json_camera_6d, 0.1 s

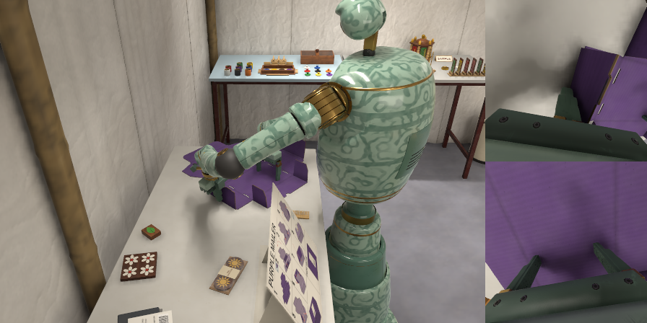R 111 50 1794, 3 86 51, -70 -35 62, 101. L -93 144 1629, 17 76 62, 69 -54 47, 0. Base. Camera 982, -3 -86 -51
{"right": {"position": [0.111, 0.050, 1.794], "rotation": [-0.711, 0.376, -0.595, -0.703, -0.348, 0.621], "gripper": 0.101}, "left": {"position": [-0.093, 0.144, 1.629], "rotation": [-0.700, -0.351, 0.622, 0.693, -0.543, 0.474], "gripper": 0.000}, "base": [0.000, 0.000, 0.000]}

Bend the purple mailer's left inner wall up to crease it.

{"right": {"position": [0.113, 0.057, 1.798], "rotation": [-0.711, 0.374, -0.595, -0.703, -0.347, 0.621], "gripper": 0.101}, "left": {"position": [-0.093, 0.151, 1.636], "rotation": [-0.700, -0.349, 0.622, 0.702, -0.496, 0.511], "gripper": 0.000}, "base": [0.000, 0.000, 0.000]}
